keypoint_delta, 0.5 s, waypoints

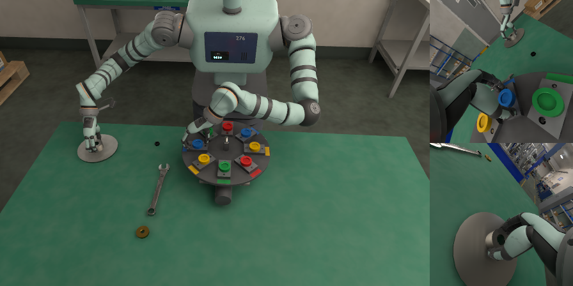R -447 802 802, 0 100 0, -7 0 -100, 35, tips 13 14 105, 18 62 105, 3 61 105. L -63 713 722, 0 100 0, 96 0 27, 48, tips 13 -9 105, 17 -70 105, 4 -69 105. Base. Camera 822, 0 70 71, 100 1 0

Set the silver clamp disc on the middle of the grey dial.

R501493500498500484501500515t502530491i499479494m501488496 L501493499495499500504499502t500500500i500500500m500500500 B500500500
